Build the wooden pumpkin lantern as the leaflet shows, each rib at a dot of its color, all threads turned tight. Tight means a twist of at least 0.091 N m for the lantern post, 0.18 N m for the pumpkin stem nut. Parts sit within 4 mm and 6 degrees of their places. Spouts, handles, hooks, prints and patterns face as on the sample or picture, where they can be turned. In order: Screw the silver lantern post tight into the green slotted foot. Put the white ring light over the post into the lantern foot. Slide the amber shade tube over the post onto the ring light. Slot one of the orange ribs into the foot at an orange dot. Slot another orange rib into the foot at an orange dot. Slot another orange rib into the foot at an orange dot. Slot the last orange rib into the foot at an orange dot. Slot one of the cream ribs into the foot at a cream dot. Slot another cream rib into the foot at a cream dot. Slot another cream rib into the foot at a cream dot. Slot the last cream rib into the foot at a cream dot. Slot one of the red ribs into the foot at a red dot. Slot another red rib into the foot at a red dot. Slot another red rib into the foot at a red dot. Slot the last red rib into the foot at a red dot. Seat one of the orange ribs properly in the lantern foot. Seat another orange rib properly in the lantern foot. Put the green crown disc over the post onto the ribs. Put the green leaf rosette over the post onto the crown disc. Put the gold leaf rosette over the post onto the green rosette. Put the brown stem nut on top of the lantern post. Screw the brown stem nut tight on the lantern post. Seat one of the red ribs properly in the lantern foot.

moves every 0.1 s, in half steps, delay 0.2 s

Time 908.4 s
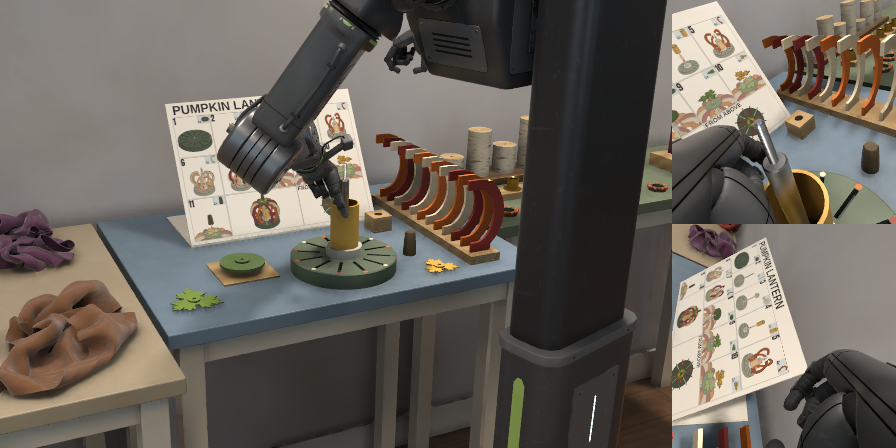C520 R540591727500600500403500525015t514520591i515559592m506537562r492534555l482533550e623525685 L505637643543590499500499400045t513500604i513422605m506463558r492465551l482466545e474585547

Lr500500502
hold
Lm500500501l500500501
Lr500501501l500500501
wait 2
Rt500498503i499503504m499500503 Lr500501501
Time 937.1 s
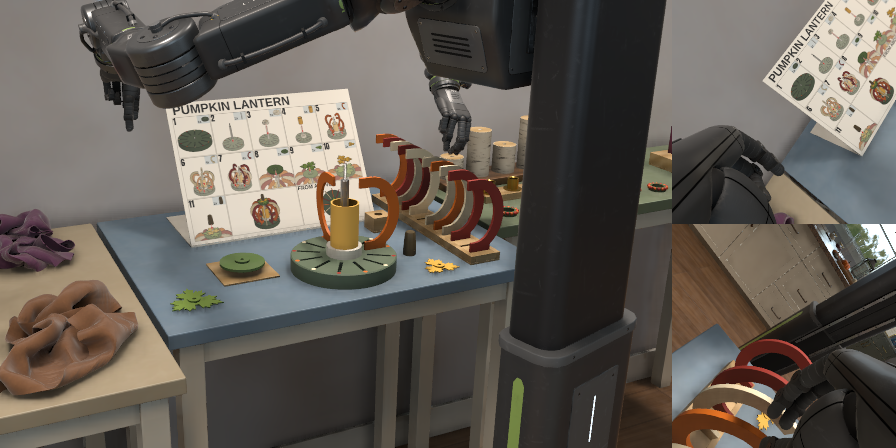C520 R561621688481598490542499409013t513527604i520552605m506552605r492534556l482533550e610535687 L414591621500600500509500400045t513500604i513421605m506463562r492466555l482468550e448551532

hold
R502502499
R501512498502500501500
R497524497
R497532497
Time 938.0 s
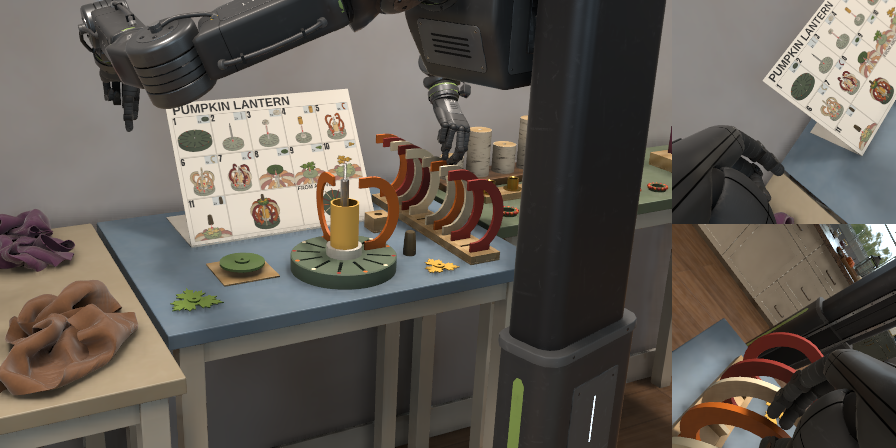C520 R560627688481598491542500409013t513527604i520552605m506552605r492534556l482533550e608537687 L414591621500600500509500400045t513500604i513421605m506463562r492466555l482468550e448551532

hold
R502502499
Rt500503500i500498500m500497500
Rt500505500i500496500m500495500
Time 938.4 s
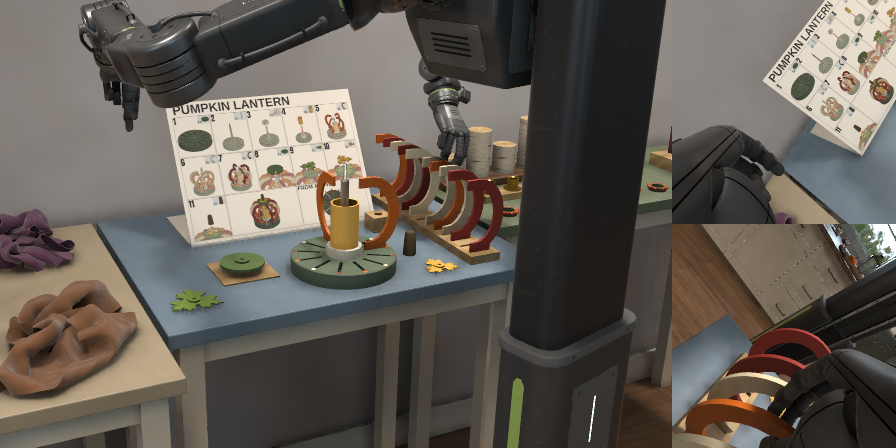C520 R560629688480598492542501409013t513527604i520552605m506552605r492534556l482533550e607538687 L414591621500600500509500400045t513500604i513421605m506463562r492466555l482468550e448551532

Rm500495500
Rt500505500i500496500m500495500
Rt500504500i500496500m500495500
Rt500499500i500496500m500499500
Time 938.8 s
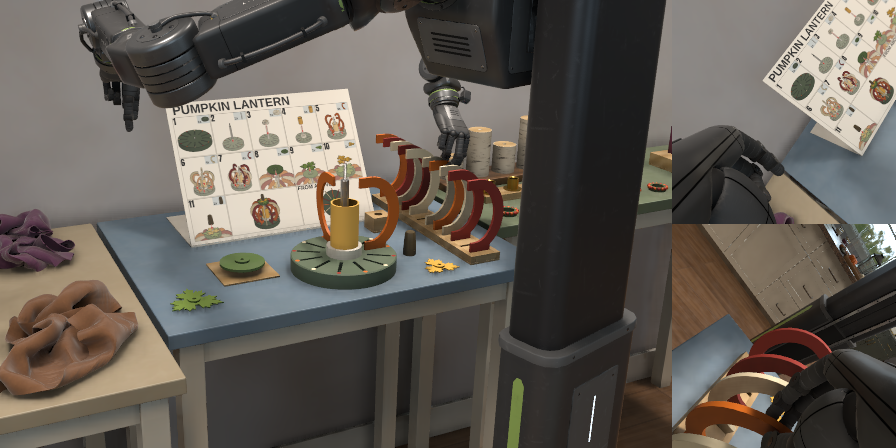C520 R560630688480598492542501409005t513531605i520549605m506548605r492534556l482533550e606538687 L414591621500600500509500400045t513500604i513421605m506463562r492466555l482468550e448551532

Rt500502499i500499500m500498499
Rt501508497i499499499m499497498r500500499l501500499
Rt501513496i499497499m499495498r500500497l501500498
Rt501515495i499495498m499494497
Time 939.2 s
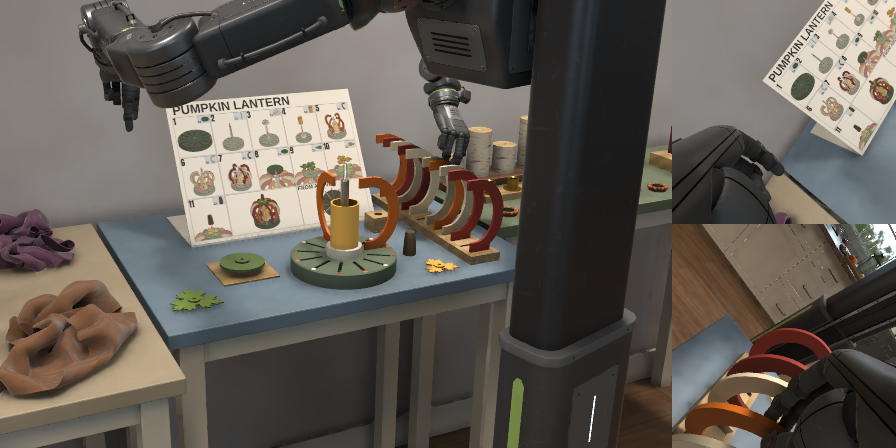C520 R560629688480598492542501409004t513530605i520546606m506546606r492534556l482533550e607538687 L414591621500600500509500400045t513500604i513421605m506463562r492466555l482468550e448551532

R501496498t501513496l500500498
R501484496m500493497r500500498l500500498
R503472497r499500498
R504464495r499500498l501500498
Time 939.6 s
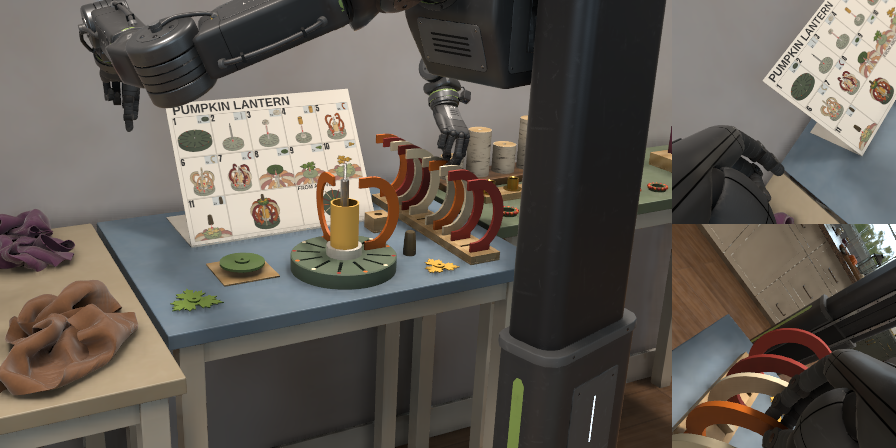C520 R560629688480598492542501409002t513532604i520547605m505546606r492534553l482533548e606538687 L414591621500600500509500400045t513500604i513421605m506463562r492466555l482468550e448551532

R504462495
Rr500500498l500500498
R503484497
hold
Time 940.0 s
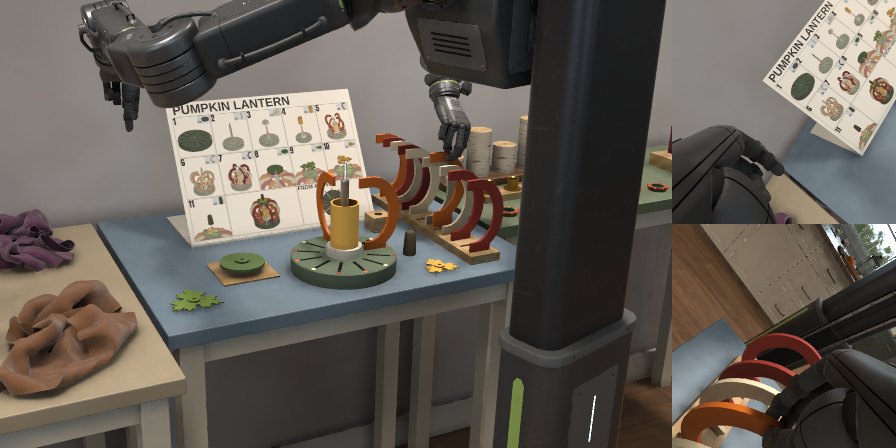C520 R560624688480598492542501409002t513532605i520547605m506546606r491534551l483533546e609536687 L414591621500600500509500400045t513500604i513421605m506463562r492466555l482468550e448551532

R501496498r500501498l500501498
hold
hold
hold
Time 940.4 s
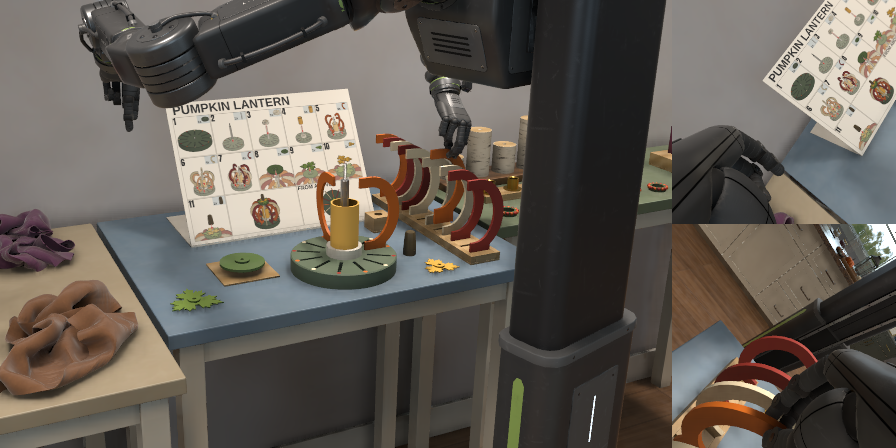C520 R560623688480598492542501409002t513532605i520547605m506546606r492534549l482533545e610535687 L414591621500600500509500400045t513500604i513421605m506463562r492466555l482468550e448551532

Rr500501499l500501499
R501498498
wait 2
R486480492
R469458485
R447432474
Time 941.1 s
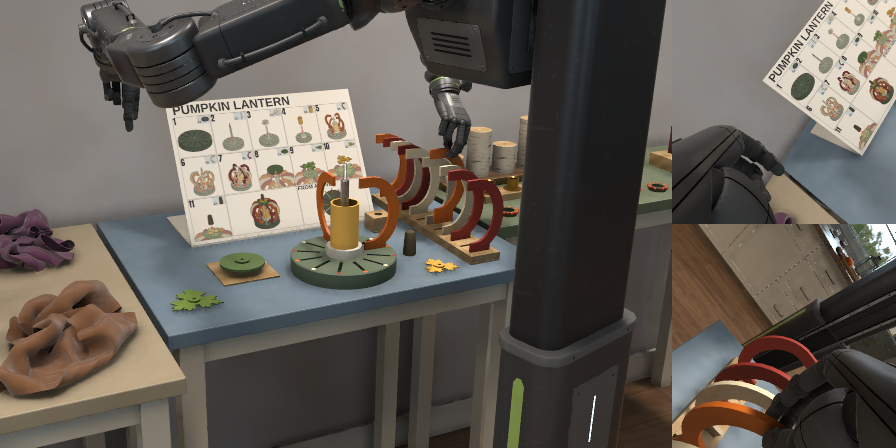C520 R560623688480598492542501409002t513532605i520547605m506546606r492536547l482535543e610535687 L414591621500600500509500400045t513500604i513421605m506463562r492466555l482468550e448551532

R430414467e468454509
R424404461500502500500e455444512
R425406455500506500500e460446509
R445428445500516500500e484460504
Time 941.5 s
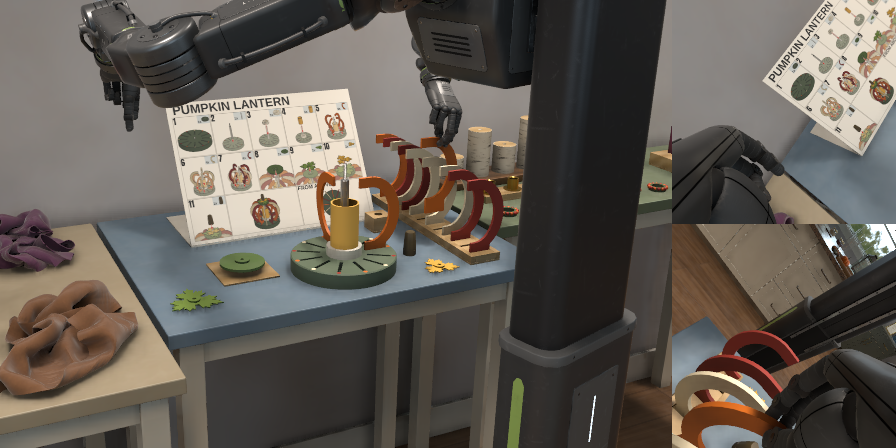C520 R553615685480598492542501409002t513532605i520547605m506546606r492536547l482535543e608532688 L414591621500600500509500400045t513500604i513421605m506463562r492466555l482468550e448551532

R467454434498526501500e508476500
R491480422498536501500e532494497
R506498416499542504500e550506494
R512506414499546504500
